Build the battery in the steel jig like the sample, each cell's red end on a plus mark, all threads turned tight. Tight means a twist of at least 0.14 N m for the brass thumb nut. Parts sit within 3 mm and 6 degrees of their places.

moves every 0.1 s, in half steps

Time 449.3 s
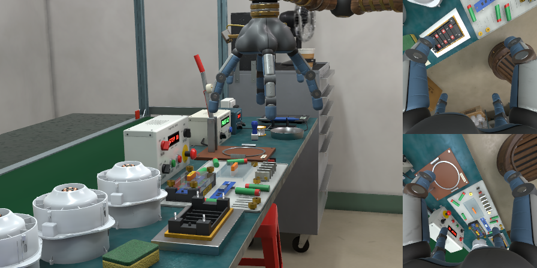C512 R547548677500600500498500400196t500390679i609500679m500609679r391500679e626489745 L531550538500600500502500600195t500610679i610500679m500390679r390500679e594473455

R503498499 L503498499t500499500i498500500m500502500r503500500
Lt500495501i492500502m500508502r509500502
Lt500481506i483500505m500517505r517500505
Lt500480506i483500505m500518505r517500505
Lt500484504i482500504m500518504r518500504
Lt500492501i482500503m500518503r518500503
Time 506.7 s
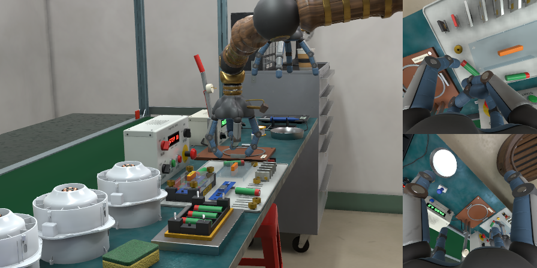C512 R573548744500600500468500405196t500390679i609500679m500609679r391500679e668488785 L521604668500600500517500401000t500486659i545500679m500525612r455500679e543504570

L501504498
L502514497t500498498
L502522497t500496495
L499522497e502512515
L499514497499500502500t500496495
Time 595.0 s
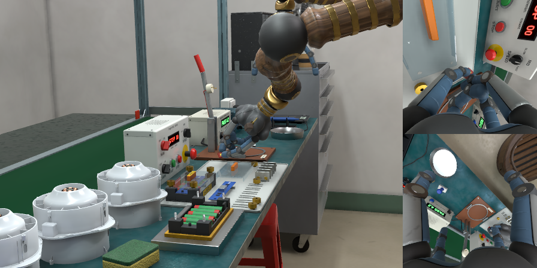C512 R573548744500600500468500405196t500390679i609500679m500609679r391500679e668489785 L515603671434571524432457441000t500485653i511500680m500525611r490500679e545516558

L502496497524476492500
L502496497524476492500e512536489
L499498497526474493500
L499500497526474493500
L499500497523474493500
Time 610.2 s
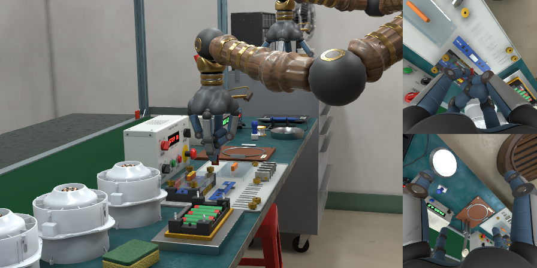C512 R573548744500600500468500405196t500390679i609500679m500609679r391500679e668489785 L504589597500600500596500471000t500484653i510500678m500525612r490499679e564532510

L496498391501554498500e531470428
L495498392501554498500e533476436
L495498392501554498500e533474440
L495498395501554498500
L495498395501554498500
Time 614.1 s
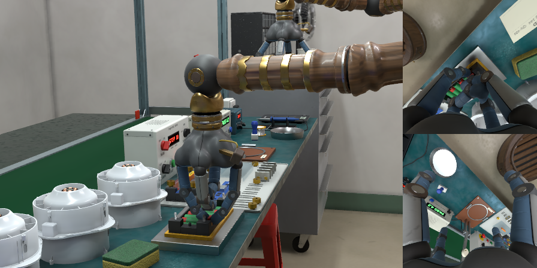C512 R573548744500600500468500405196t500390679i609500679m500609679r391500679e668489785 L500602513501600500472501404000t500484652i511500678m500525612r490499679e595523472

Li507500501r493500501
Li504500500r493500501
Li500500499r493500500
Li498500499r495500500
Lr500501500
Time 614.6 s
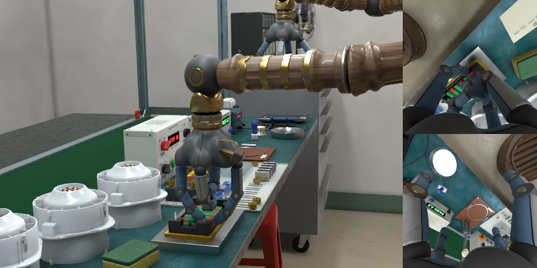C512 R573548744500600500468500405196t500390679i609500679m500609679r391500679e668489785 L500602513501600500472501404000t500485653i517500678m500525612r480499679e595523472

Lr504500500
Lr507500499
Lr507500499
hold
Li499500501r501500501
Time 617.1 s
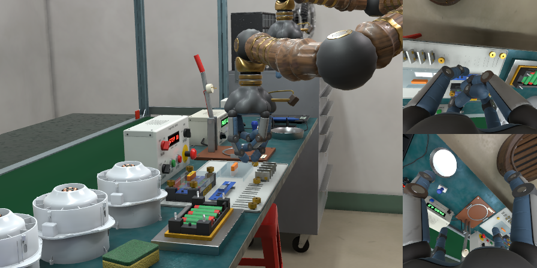C512 R573548744500600500468500405196t500390679i609500679m500609679r391500679e668489785 L529591598497600491559495419000t500484653i515500679m500525612r485500679e564526505

L537500599501470503500e447480585
L537498599501470503500e455494590
L537498599500470504500e458492596
L537498599500470504500e459480599
L536498601500470504500e468492603
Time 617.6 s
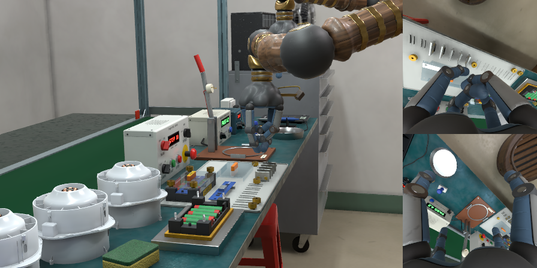C512 R573548744500600500468500405196t500390679i609500679m500609679r391500679e668489785 L538591626496599488580496440000t500485653i515500679m500525612r485500679e551521530

L537500599500470504500e479510605
L536504596500470504500e481496601
L531524581500472504500e486488590
L524544563501474506500e497506572
L514550535502480504500
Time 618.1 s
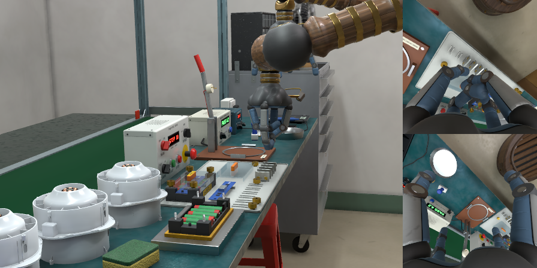C512 R573548744500600500468500405196t500390679i609500679m500609679r391500679e668489785 L546595650496599486593498462000t500485653i515500679m500525612r485500679e546521557

L506544509502488501500
L501526498
L500510496502500501500
hold
hold
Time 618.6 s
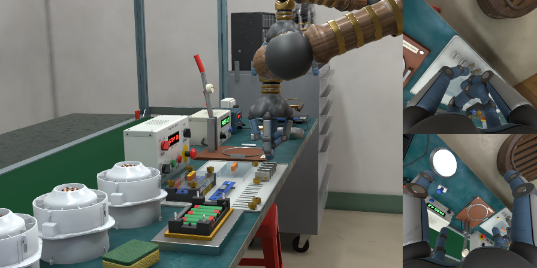C512 R573548744500600500468500405196t500390679i609500679m500609679r391500679e668489785 L548603652496599486595500470000t500484653i515500679m500525612r485500679e548525558

L501498498
hold
hold
hold
L500500496
L502500494
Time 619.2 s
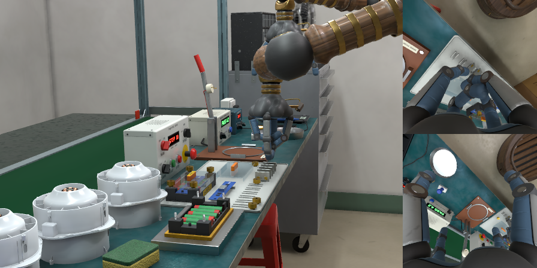C512 R573548744500600500468500405196t500390679i609500679m500609679r391500679e668489785 L547603652496599486595500470000t500485653i515500679m500525612r485500679e548525558

hold
hold
hold
L499506494502498501500
L499512490
L499514490500498500500
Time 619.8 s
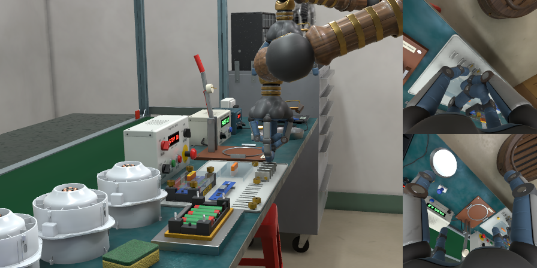C512 R573548744500600500468500405196t500390679i609500679m500609679r391500679e668489785 L547604652496599486596500471000t500484652i515500679m500525612r485500679e548527557

L499512494
L502510501
L503510502
L502508501
hold
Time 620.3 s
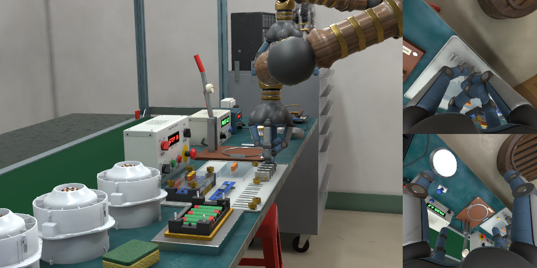C512 R573548744500600500468500405196t500390679i609500679m500609679r391500679e668489785 L547608651496599486596500471000t500485653i515500679m500525612r485500679e549528557

L501500498
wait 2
L501498498
Li495500499r507500499
Li495500500
Lr505500500
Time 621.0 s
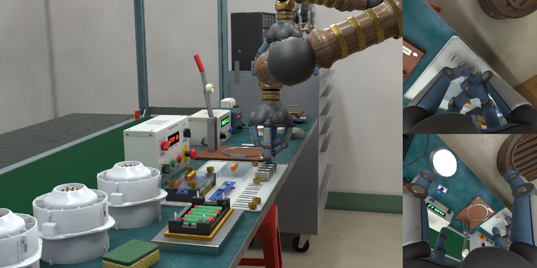C512 R573548744500600500468500405196t500390679i609500679m500609679r391500679e668489785 L547608652496599486596500471000t500484653i512500679m500525612r489500679e549528557

hold
Li496501499r502499500
Li495501498r503499499
Li493502497r504499498
Lr506499498
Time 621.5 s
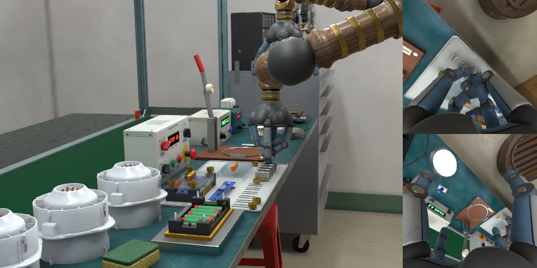C512 R573548744500600500468500405196t500390679i609500679m500609679r391500679e668489785 L547608652496599486596500471000t500485653i510500679m500525612r489500680e549528557

Li493502496r507499496
Lr508499495
hold
hold
hold
L501486498e495488504
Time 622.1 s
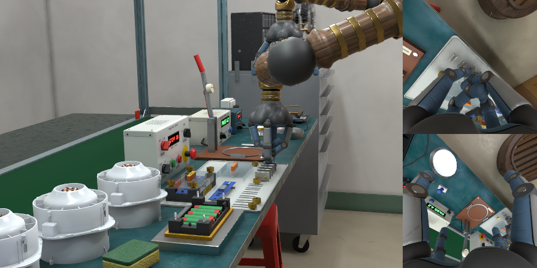C512 R573548744500600500468500405196t500390679i609500679m500609679r391500679e668489785 L547608652496599486596500471000t500485653i510501679m500525612r489500679e549528557

L503472499
L503454499500504500500
L501444498501508498500
L499450494501508498500
L498464492501508498500e493478496
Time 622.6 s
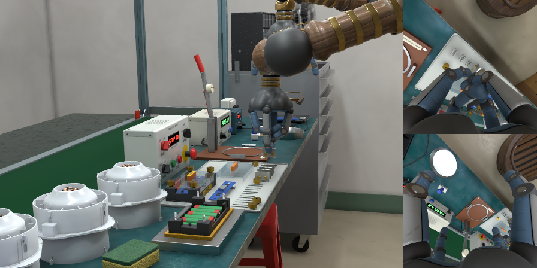C512 R573548744500600500468500405196t500390679i609500679m500609679r391500679e668489785 L547598652496599487595500467000t500484652i510501679m500525612r489500679e547523556

L500482496498506499500
L501494498
L501500498500500500500
hold
L500496496
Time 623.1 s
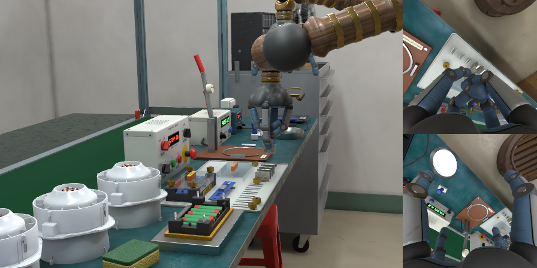C512 R573548744500600500468500405196t500390679i609500679m500609679r391500679e668489785 L547595651496599486593499464000t500485653i510501679m500525612r489500679e546521556

L499486490501504498500
L496474481501512498500
L486462458501520498500
L477458436502528497500e498468432
L469470414502532494500e504470415
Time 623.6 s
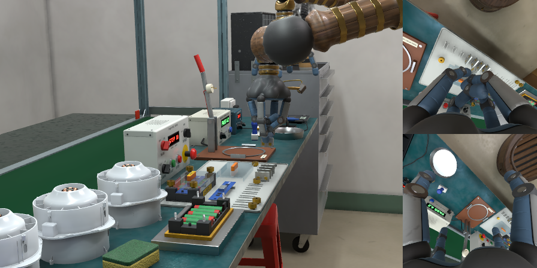C512 R573548744500600500468500405196t500390679i609500679m500609679r391500679e668489785 L545588645496599488589498454000t500485653i510501679m500525612r489500679e546515546

L465486405502534494500e512478406
L465496402502534494500
L463498401500534496500
L463500401502534497500e529484409
L466500400502536497500e532478412
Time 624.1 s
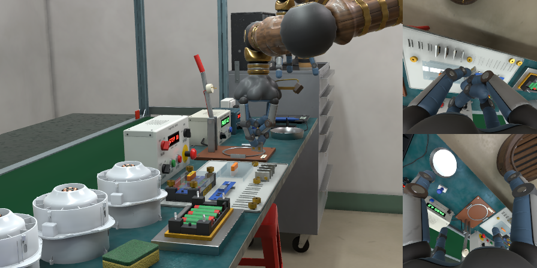C512 R573548744500600500468500405196t500390679i609500679m500609679r391500679e668489785 L534586616497600492566496425000t500484653i510501679m500525612r489500679e552511518

L463498401499536497500
L460498402499534497500
L457500404502534497500
L453500406502534497500e537482438
L448498410501534498500e531480451
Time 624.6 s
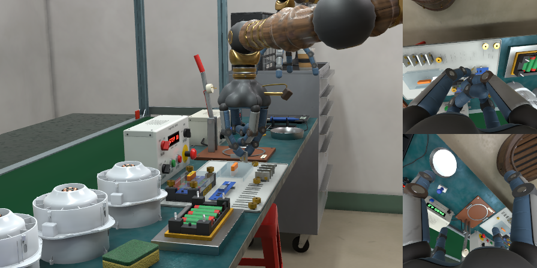C512 R573548744500600500468500405196t500390679i609500679m500609679r391500679e668489785 L523586591498600494540496408000t500485653i510501679m500525612r489500679e563506496

L444498413501536498500e529484457
L443498414501536498500e525482464
L443498414503536499500e526488467
L443498414503536499500e522490473
L443498414503534499500e518490478
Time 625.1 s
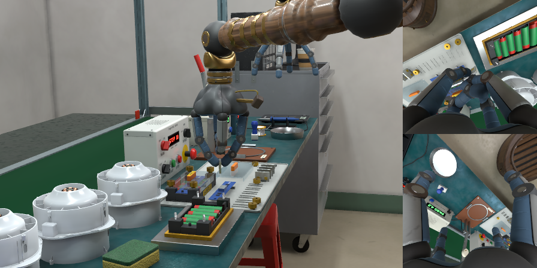C512 R573548744500600500468500405196t500390679i609500679m500609679r391500679e668489785 L505586565499600498502498400000t500485653i510501679m500525612r489500679e572501485

L443498414502534501500e516494482
L445502415502534501500e509496489
L449514423502532501500
L459530438502526501500
L477546464499514502500
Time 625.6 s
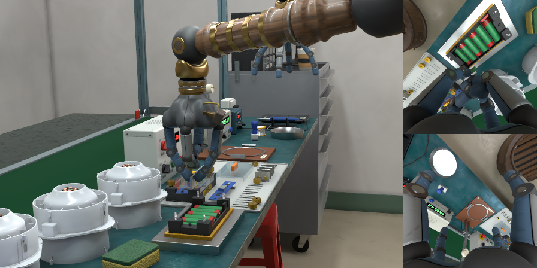C512 R573548744500600500468500405196t500390679i609500679m500609679r391500679e668489785 L492588544499600501474501403000t500484653i510501679m500525612r489500679e575502482

L495552490499506502500
L503536502
L503516502e496508507
L502506504e493498507
hold
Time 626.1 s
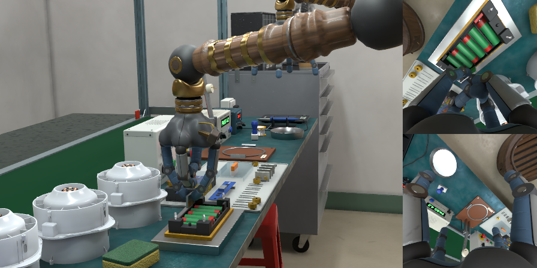C512 R573548744500600500468500405196t500390679i609500679m500609679r391500679e668489785 L489598541499600501470500405000t500485653i510501679m500525612r489500679e575506483

hold
hold
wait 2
L503498502
hold
L503498502
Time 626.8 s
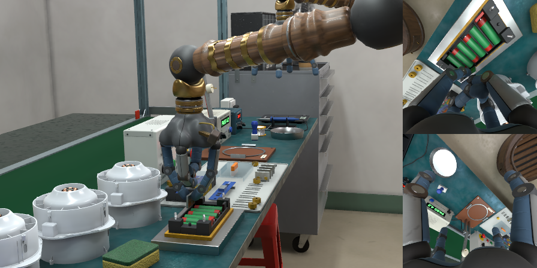C512 R573548744500600500468500405196t500390679i609500679m500609679r391500679e668489785 L490598542499600501470500405000t500484653i510501679m500525612r489500679e575506483

hold
hold
L501498498505496496500
L501500498510492492500
L501504498510494495500
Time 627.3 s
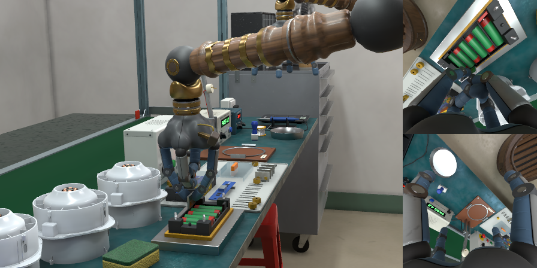C512 R573548744500600500468500405196t500390679i609500679m500609679r391500679e668489785 L490599542502600505473506404000t500485653i510501679m500525612r489500679e575508483

L499508497508498498500
L501508498
L503508499
L501506498
L501502498496500500500
